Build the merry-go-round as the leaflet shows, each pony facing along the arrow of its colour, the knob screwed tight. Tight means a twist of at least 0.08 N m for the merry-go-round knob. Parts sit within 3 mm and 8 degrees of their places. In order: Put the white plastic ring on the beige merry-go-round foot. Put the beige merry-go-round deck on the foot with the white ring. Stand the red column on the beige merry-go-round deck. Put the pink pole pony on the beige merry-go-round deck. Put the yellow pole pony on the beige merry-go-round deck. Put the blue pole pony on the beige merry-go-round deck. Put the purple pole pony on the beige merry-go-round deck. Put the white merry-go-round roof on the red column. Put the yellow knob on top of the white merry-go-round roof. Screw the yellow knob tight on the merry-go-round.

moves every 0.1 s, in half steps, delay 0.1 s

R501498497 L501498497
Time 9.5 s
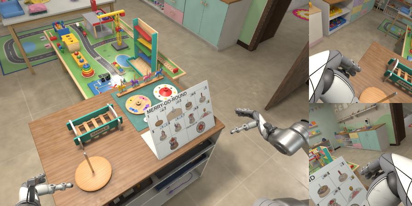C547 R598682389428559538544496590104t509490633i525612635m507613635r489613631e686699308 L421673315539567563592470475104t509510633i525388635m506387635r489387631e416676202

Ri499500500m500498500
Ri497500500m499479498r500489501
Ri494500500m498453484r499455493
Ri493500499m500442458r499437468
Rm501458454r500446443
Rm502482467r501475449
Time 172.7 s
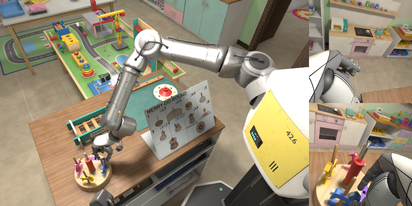C547 R446721362497598480401500512013t515530634i516572636m507546575r489545568e501607421 L466613274476567570578470555104t509510633i525388635m507387635r489387631e550615197

Rr500499502
Rm500501502
Rm500501502
hold
Rm500501502
hold
R502498499
R501498497
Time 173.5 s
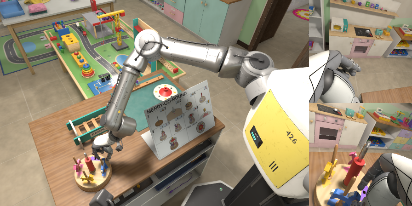C547 R446721361497598480401500512014t515530634i516572636m507547580r489543571e501607421 L466613274476567570578470555104t509510633i525388635m507387635r489387631e550615197

hold
hold
R503496501
R503476503
R504452505
R505426507
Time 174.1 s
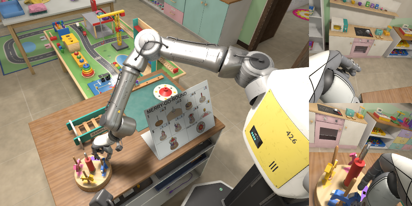C547 R446717362497598480401499513014t515530634i516572636m507547580r489543571e502604422 L466613274476567570578470555104t509510633i525388635m507387635r489387631e550615197

R506410515
R510414537498504501500e523436532
R516432563497508499500
R522462586497512499500
R526490601497514499500
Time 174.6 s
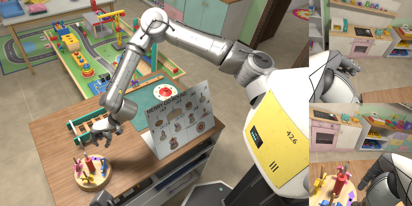C547 R448697371495598479401499517014t515530634i516572636m507547580r489543571e510589435 L466613273476567570578470555104t509510633i525388635m507387635r489387631e550615197

R529502609497516499500
R529502609497518499500
R529502609498518501500e547496555
R528502607498516501500
R528502605498516501500
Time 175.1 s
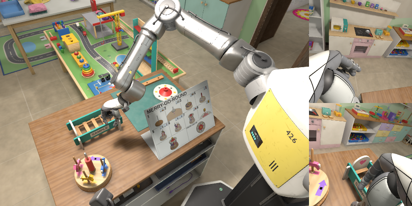C547 R455698401492597477405499532014t515530634i516572636m507547580r489543571e524588454 L466613274476567570578470555104t509510633i525388635m507387635r489387631e550615197

R528504605498518501500
R528504605498518501500
R528504607498518501500
R528504607498518501500e546496531
R528504605498520501500
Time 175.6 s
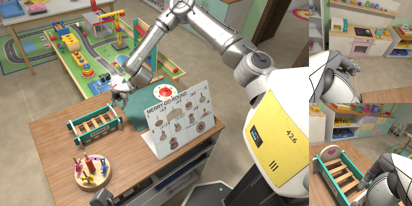C547 R461699430488597477412500547014t515530634i516572636m507547580r489543571e540587466 L466613274476567570578470555104t509510633i525388635m507387635r489387631e550615197

R525504604498520501500
R528506605498518501500e548512529
R528506607499518503500e546508525
R528506607499520503500
R528506605499520503500
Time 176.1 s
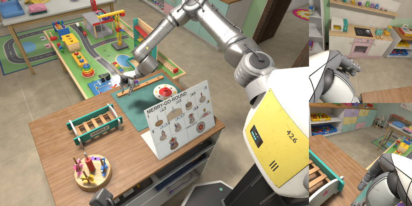C547 R468701459482596477421500562014t515530634i516572636m507547580r489543571e553589474 L466613274476567570578470555104t509510633i525388635m507387635r489387631e550616198

R527506603499520503500
R527506603497520503500
R525506604497520503500
R528510605499520503500
R526510601499520503500e501516504
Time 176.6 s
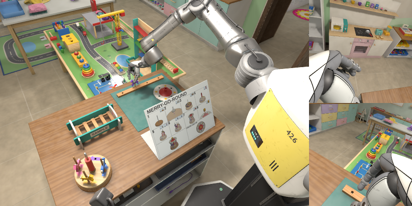C547 R474704488476595479434501575014t515530634i516572636m507547580r489543571e558590476 L466613274476567570578470555104t509510633i525388635m507387635r489387631e550616197

R520506580501516502500e497518503
R516504558501512502500e496514501
R514504548501510502500e494514500
R514504546499510503500e491516499
R509512539501508502500e492522501
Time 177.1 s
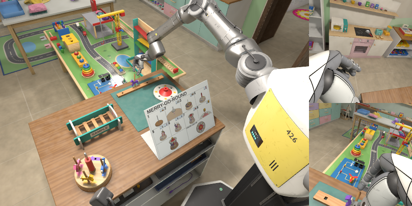C547 R478707508473594481445501584014t515530634i516572636m507547580r489543571e558594477 L466613274476567570578470555104t509510633i525388635m507387635r489387631e550616197

R508522531501506502500e501536508
R508532521501504502500
R506532521501504502500
R503532514
R505536507498502501500
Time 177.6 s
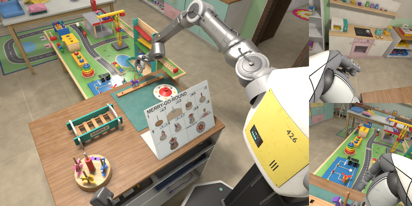C547 R479714515471594483449500586014t515530634i516572636m507547580r489543571e557602478 L466613274476567570578470555104t509510633i525388635m507387635r489387631e550616197

R503530503
R502514499
Re531524514
hold
hold
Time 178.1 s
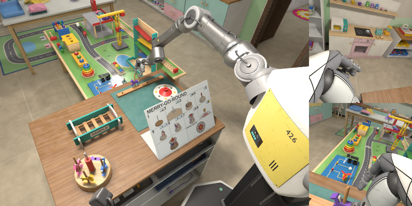C547 R479720515471594483450500586014t515530634i516572636m507547580r489543571e560608479 L466613274476567570578470555104t509510633i525388635m507387635r489387631e550616197

hold
hold
hold
R499512492500500500500
R498526490
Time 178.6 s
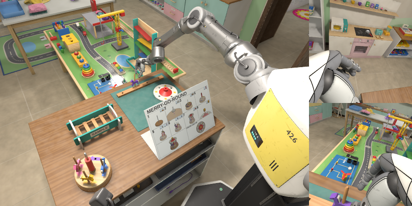C547 R479720515470594483450500586014t515530634i516572636m507547580r489543571e559609479 L466613274476567570578470555104t509510633i525388635m507387635r489387631e550616198

R496538489
R494544490
R495540493e484542491
R499528496e494534496
R501512497e502526499
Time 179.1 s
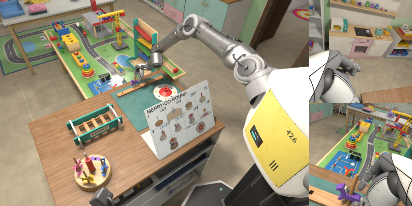C547 R477732513471594482449501586014t515530634i516572636m507547580r489543571e555618478 L466613274476567570578470555104t509510633i525388635m507387635r489387631e550616198

hold
hold
R503498497t500502500i500497500
Rt501505500i501494500
Ri501494500
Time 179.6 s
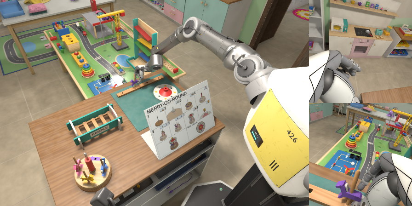C547 R477732513471594482449501586012t515531634i516571636m507547580r489543571e556620478 L466613274476567570578470555104t509510633i525388635m507387635r489387631e550616197

Rt501504500i501493500
Rt500504500i500494500
Rt500504500i500494500
Rt501504500i501494500
Rt500502500i501496499
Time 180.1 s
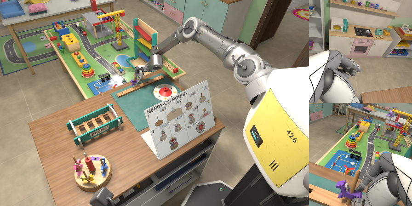C547 R477732514471594482449500586002t516536635i517562636m507547580r489543571e556620478 L466613274476567570578470555104t509510633i525388635m507387635r489387631e550616197

Rt500507498i501491497m500500498r500500499
Rt501513495i502487494m500500496r500500497
Rt501515494i502486494
Rt502516495i503485495m500500497r500500497
Rt501515495m500500497r500500497
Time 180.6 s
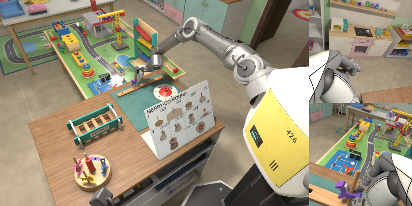C547 R477732514471594482449501586000t516537634i517560635m507547577r489543568e556620478 L466613274476567570578470555104t509510633i525388635m507387635r489387631e550616197

Rt501515496m500500497r500500497
Rt502515496i502485494m500500497r500500497
Rt501515495m500500497r500501497
Rt501515495m500500497r500501497
hold
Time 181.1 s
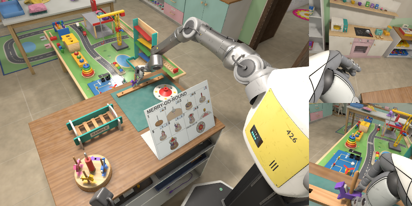C547 R477732514471594482449500586000t516538634i518560636m507547572r489544564e556620478 L466613274476567570578470555104t509510633i525388635m507387635r489387631e550616197

Rt502515495m500500497r500501498
R502484495
R502464495
R502440495t502515495m500501499r500501499
R504424494
